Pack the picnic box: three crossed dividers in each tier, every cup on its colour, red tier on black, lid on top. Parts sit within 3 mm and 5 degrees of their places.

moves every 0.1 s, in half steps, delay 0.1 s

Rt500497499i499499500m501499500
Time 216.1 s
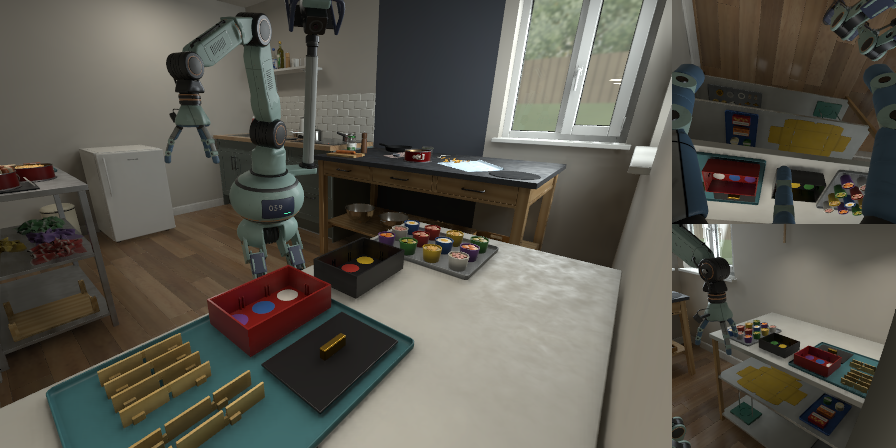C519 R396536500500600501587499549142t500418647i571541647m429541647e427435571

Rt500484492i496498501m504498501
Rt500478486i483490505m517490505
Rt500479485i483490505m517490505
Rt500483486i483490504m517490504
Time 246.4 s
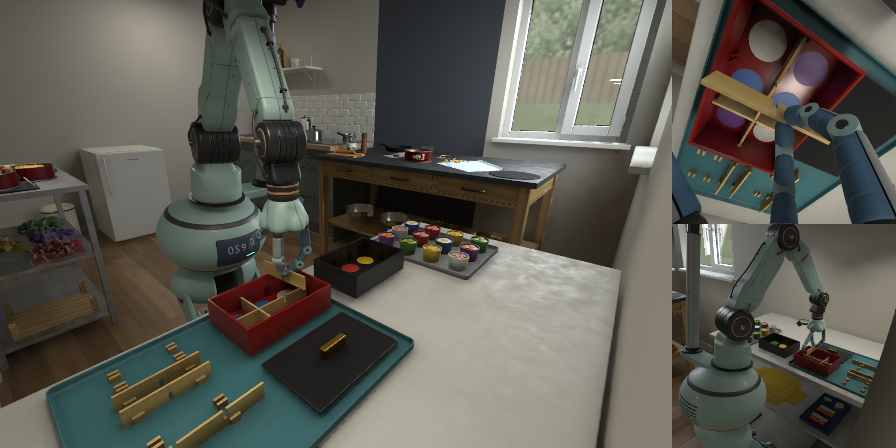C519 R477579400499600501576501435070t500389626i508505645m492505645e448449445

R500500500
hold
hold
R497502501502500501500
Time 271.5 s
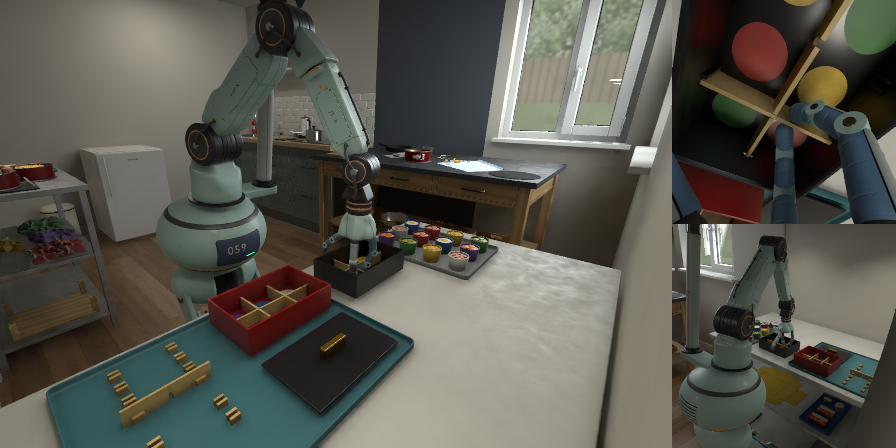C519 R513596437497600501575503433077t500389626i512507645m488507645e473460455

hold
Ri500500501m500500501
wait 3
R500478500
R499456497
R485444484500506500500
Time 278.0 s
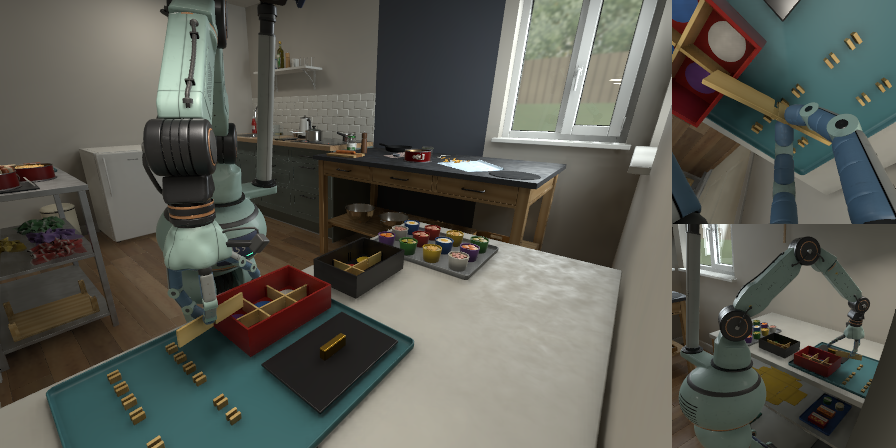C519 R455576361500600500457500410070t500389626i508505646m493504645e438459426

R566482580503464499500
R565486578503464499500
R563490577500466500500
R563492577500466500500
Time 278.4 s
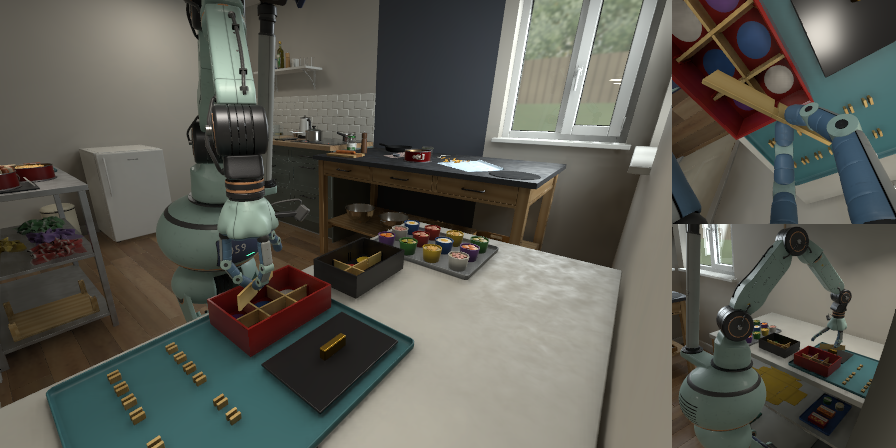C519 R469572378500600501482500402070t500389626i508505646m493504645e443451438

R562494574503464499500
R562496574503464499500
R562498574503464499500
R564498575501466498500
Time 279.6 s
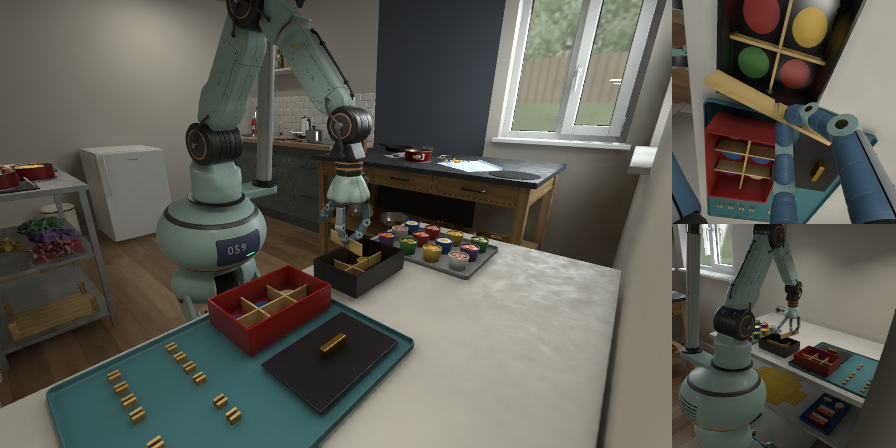C519 R510573431499600501558501419070t500389626i508505646m493504645e458447460

R557522570500476500500
R548526561501482498500
R534528541501488498500
R519528525503492499500
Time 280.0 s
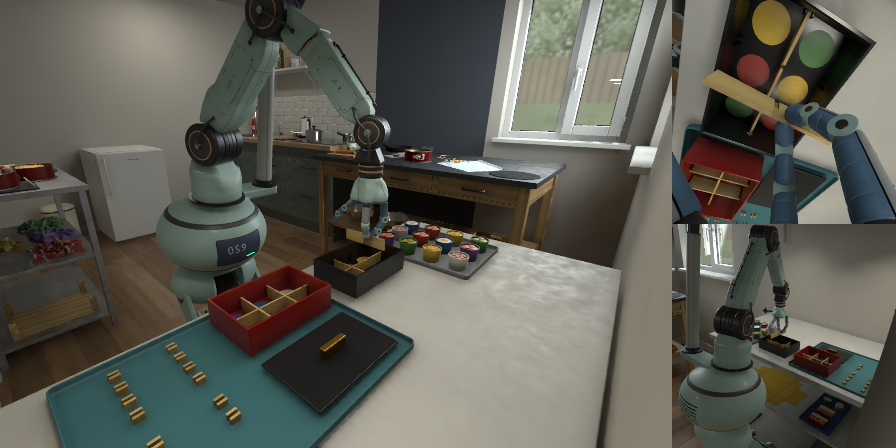C519 R522577446499600500572501431070t500389626i508505646m493504645e467451464

R508518511
hold
hold
hold
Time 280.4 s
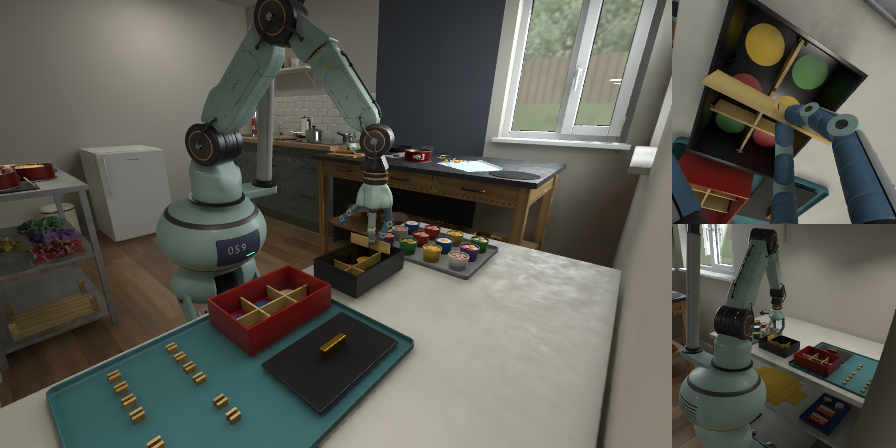C519 R525581449499600501575501433070t500389626i508505646m493504645e470453464

R498502499502498501500
R496504500501496503500
R497512501501496503500
R500522500
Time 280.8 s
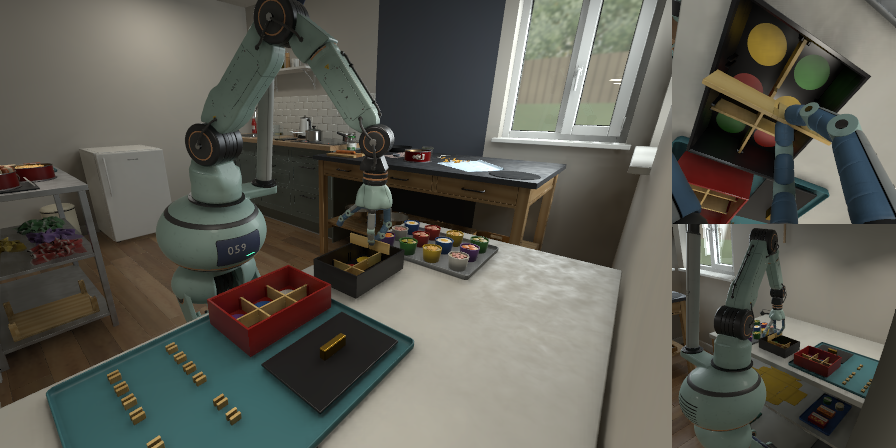C519 R524582449498600502575502434070t500389626i508505646m493504645e470454464

R500528500
R500530500
R500528500
R498524499
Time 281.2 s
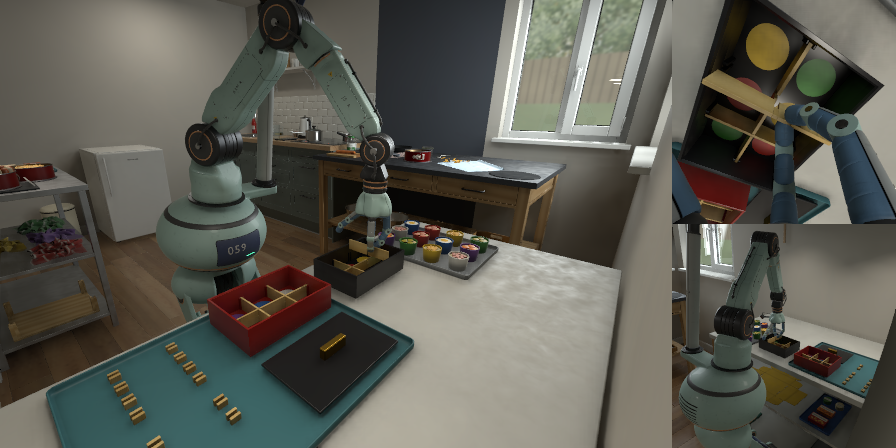C519 R524587450498600502576503435070t500389626i508505646m493504645e473457463

R498518499
R498516499
R501512498
R501510498
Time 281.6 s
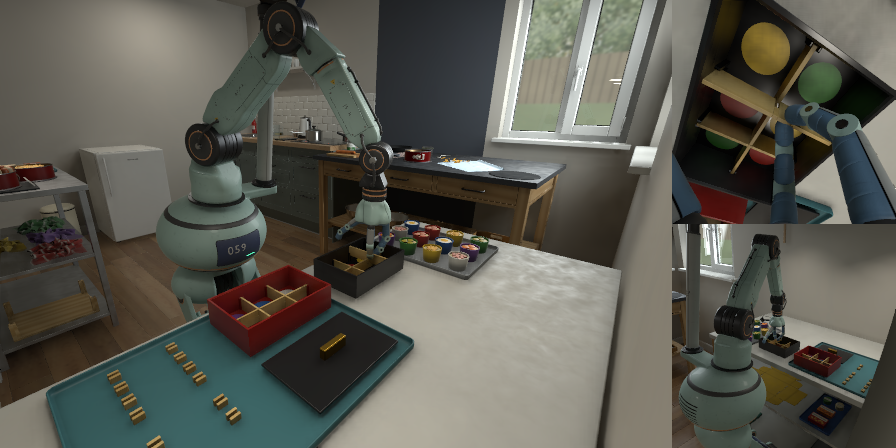C519 R524592449498600502576503435070t500389626i508505646m493504645e476459462

R500512500
R500514500
R497518501
R497518501
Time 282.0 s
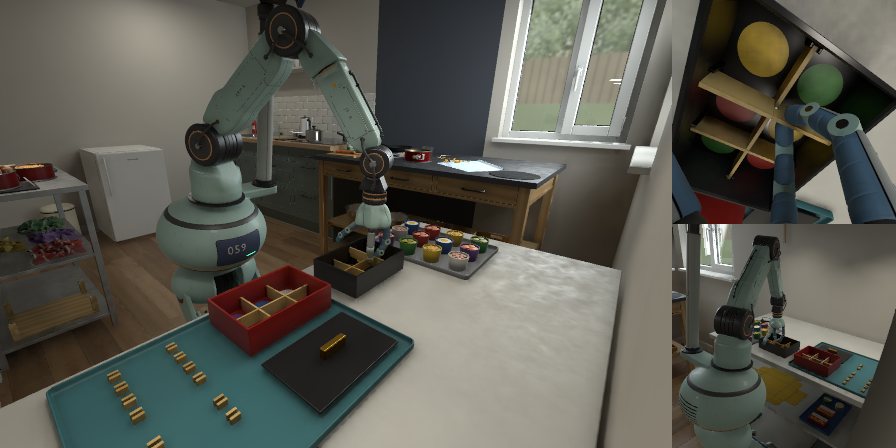C519 R524594449498600502576503435070t500389626i508505645m493504645e477460462

R498512499500500500500
Ri494500498
hold
R500506500m507500497
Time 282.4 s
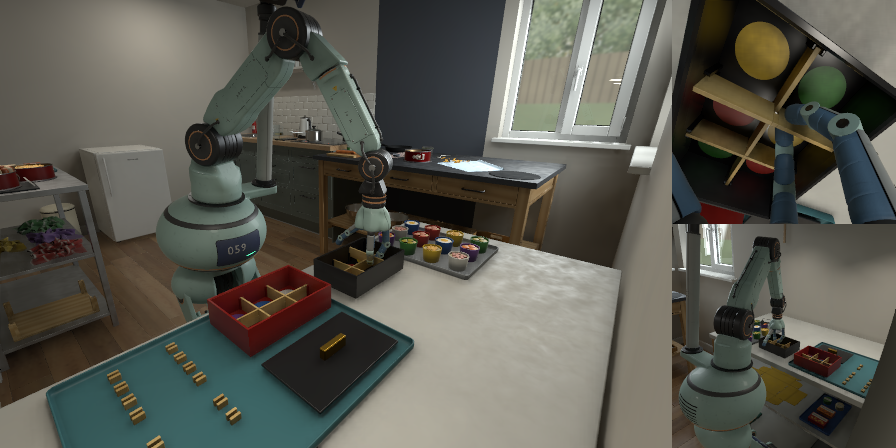C519 R524596449498600502576503435070t500389626i509505645m494504645e478461461

Ri503502500m497502500
hold
Ri503502500
Ri503502500m497502500
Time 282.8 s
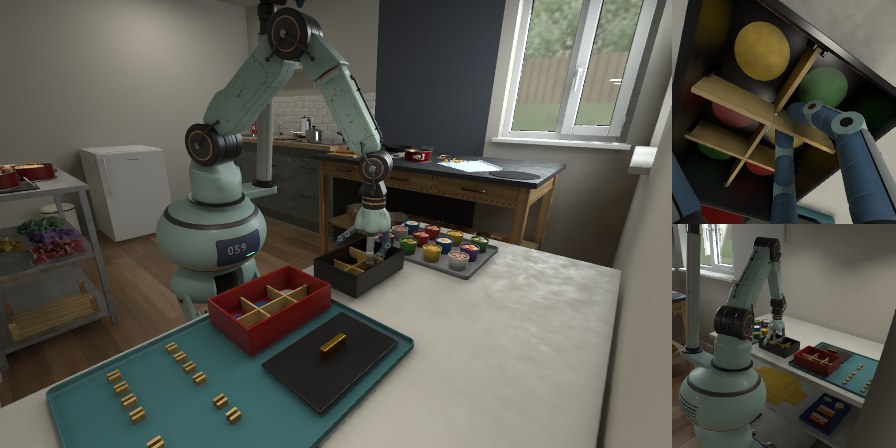C519 R524596449498600502576503435073t500389626i512506646m492505644e478462461

Rm496502500
Ri501501501m496502502
hold
hold
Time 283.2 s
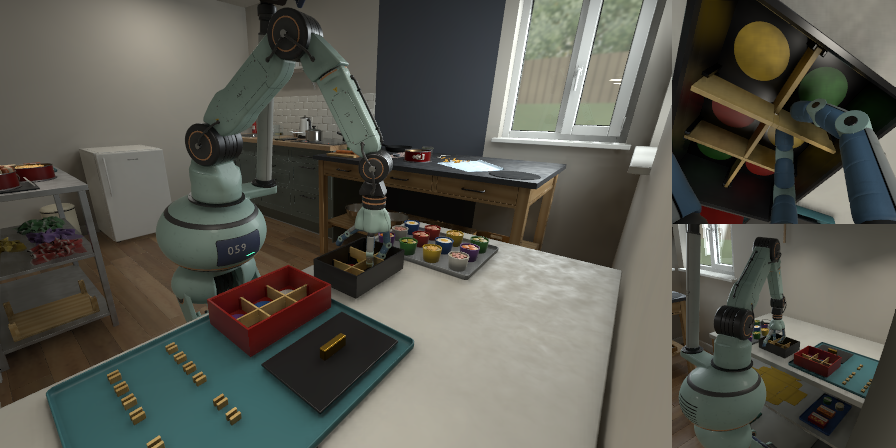C519 R524596449498600502576503435079t500389626i514508646m487508646e478462461

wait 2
R500494500498502499500
R500488500
R501486503498502499500
R502488501498502499500
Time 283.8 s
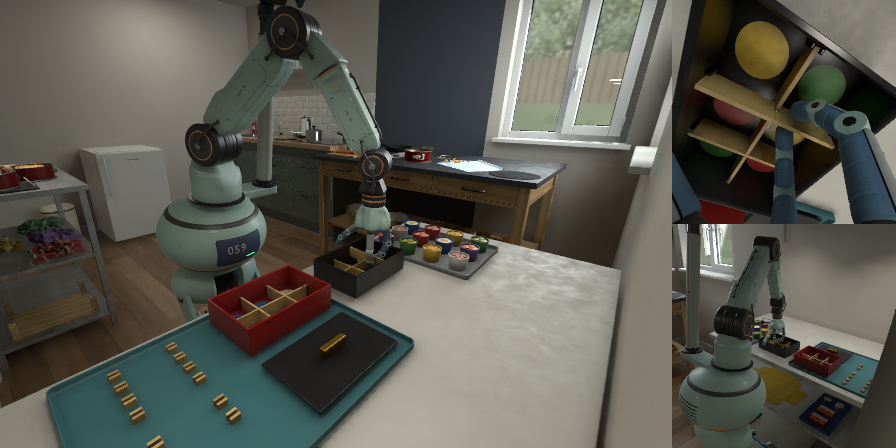C519 R524595449499600501575502434079t500389626i514508647m487508646e477461462

hold
R500498500
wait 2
Ri497499500m503498500
Ri495498499m504497499
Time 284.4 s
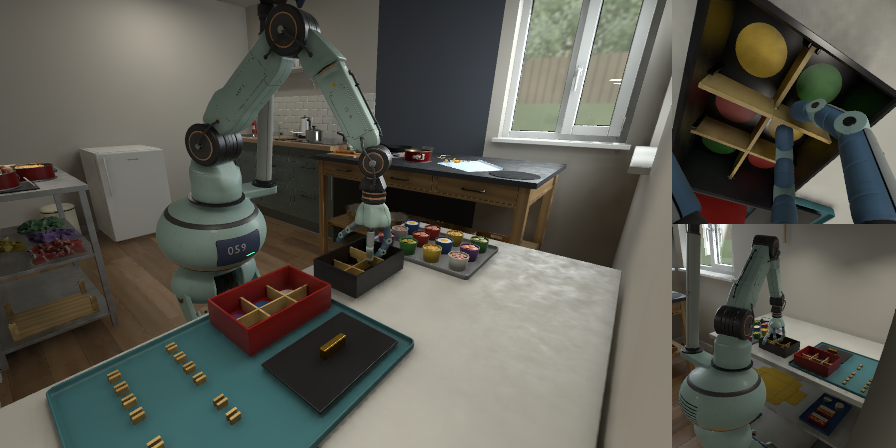C519 R524593449499600500575501434079t500389626i514507647m487508646e476460462

Rm505497499
Ri495497498m505497498
Ri495497498m505497498
Ri495497498m505497498
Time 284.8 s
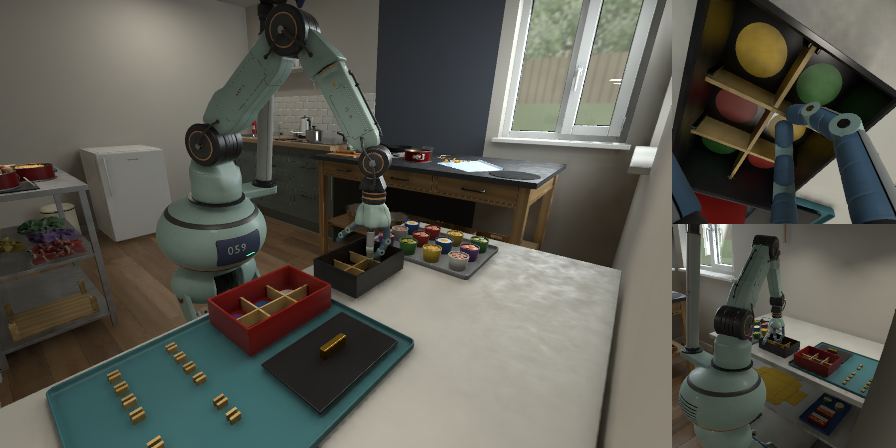C519 R524593449499600500575501434071t500389626i508505645m492505645e476460462

Ri495497498m505497498
hold
hold
Ri503503500m497503500
hold
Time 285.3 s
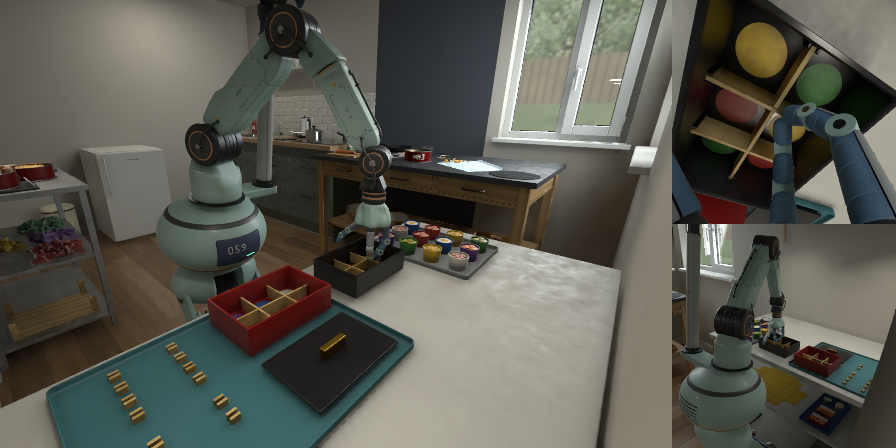C519 R524593449499600500575501434067t500389626i507502645m494502645e476460462

hold
Ri503502500m497502500
Ri503502500m497502500
Ri503502500m497502500
Ri503502500m497502500
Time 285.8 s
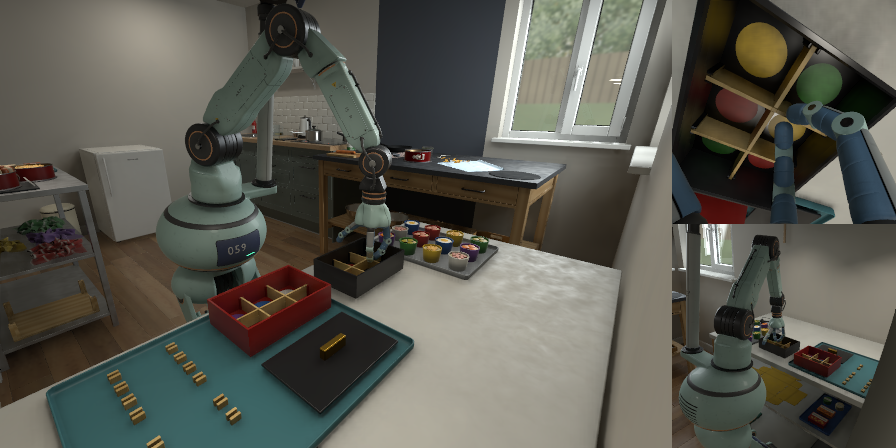C519 R524593449499600500575501434074t500389626i511506645m490506644e476460462

Ri503502500m497502500
Ri504502500m496502500
Ri504502500m496502500
Ri504503501m496503501
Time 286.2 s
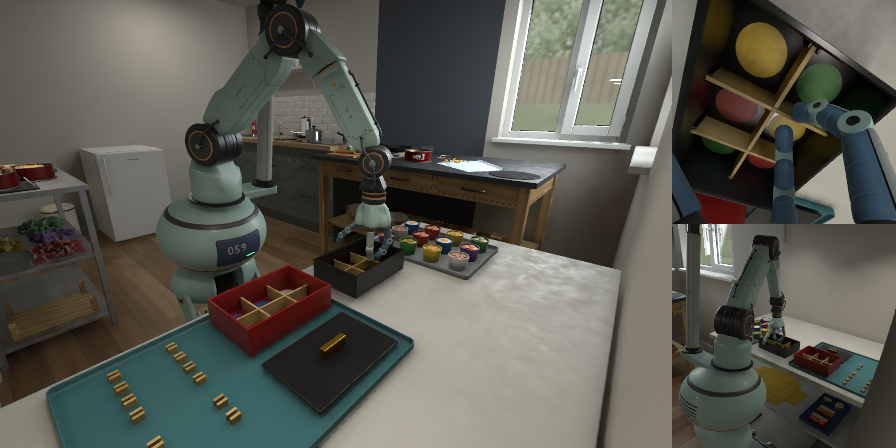C519 R524593449499600500575501434079t500389626i514508645m486508644e476460462

Ri505503501m495503501
R500498500i505503501m495503501
R500482500i505503501m495503501
R500462500i505503501m495503501
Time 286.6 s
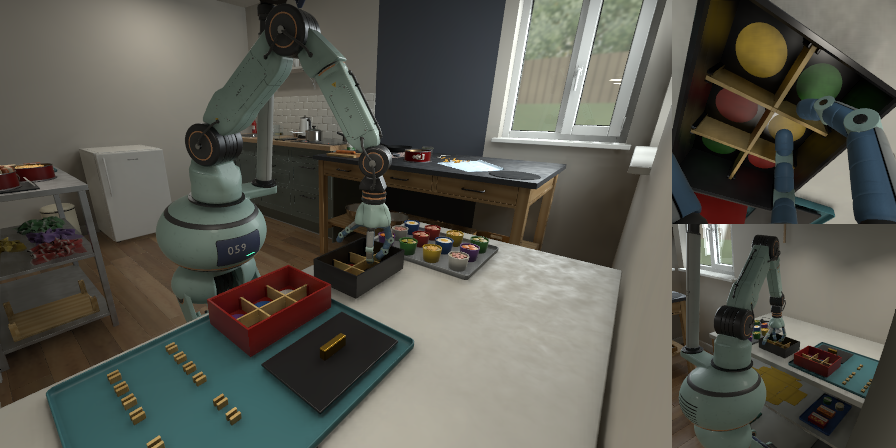C519 R524593449499600500575501434088t500389626i520511645m481511645e476460462

R500446500i505503501m495503501
R500436500i505503501m495503501
R500438500i505503500m495503500
R500450500i505503500m495503500
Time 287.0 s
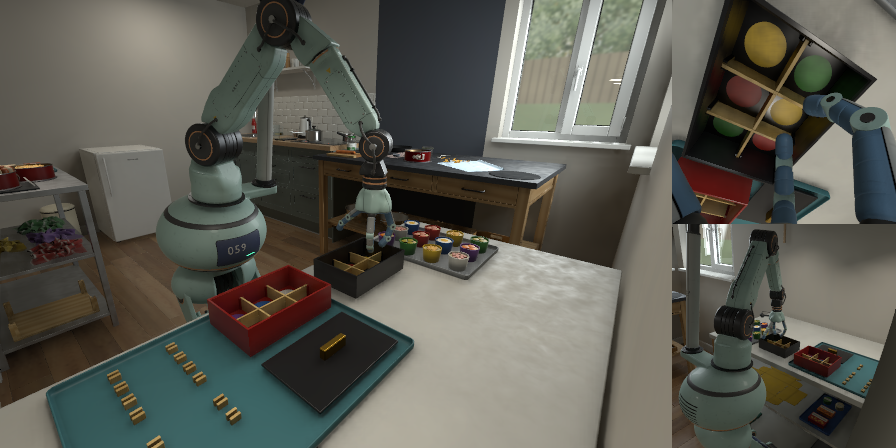C519 R524582449499600500575501434096t500389626i525515647m476514646e470454464

R500474500i505503500m495503500
R500492500i505503500m495503500
Ri505503500m495503500
Ri505503500m495503500
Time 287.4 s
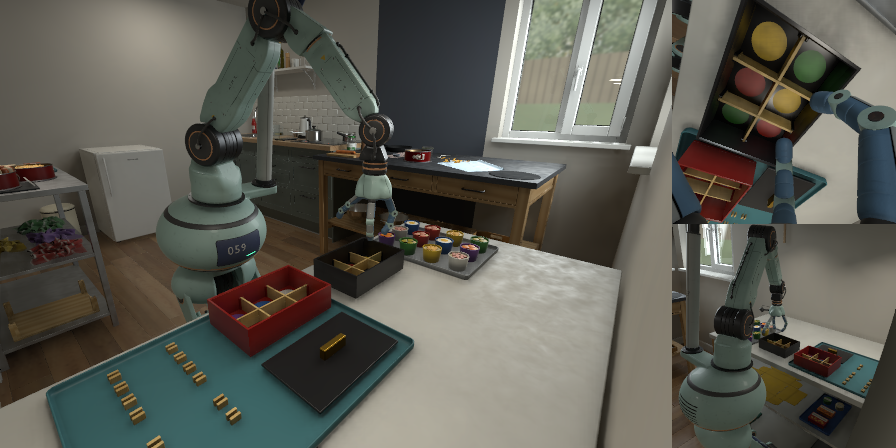C519 R524575449499600500575501434105t500389626i531518647m470518646e467450466

Rm496502500
Ri502501500 B500503500
B500508500
B500513500
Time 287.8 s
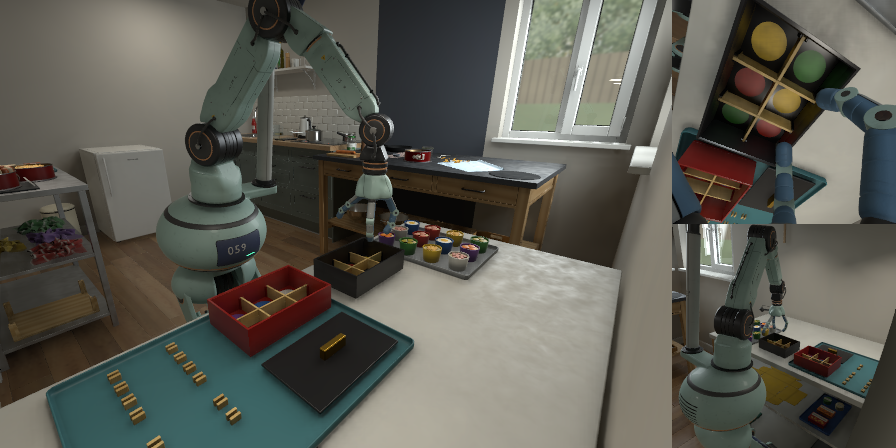C519 R524575449499600501575501434112t500389626i535521647m465520646e467450466

B500518500
B500523500
B500527500
B500530500
